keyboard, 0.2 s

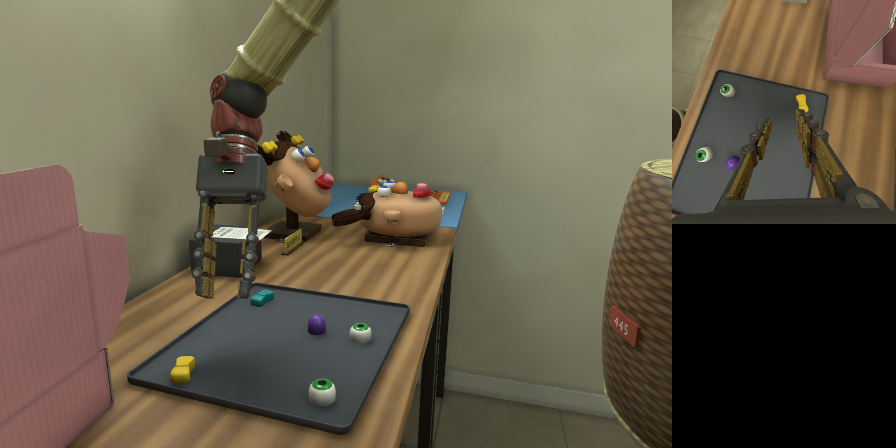R -150 252 629, -2 88 -47, -100 1 5, 40. Camera 360, 0 26 97, 100 0 0

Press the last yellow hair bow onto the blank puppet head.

> a23 f16 s30 q5
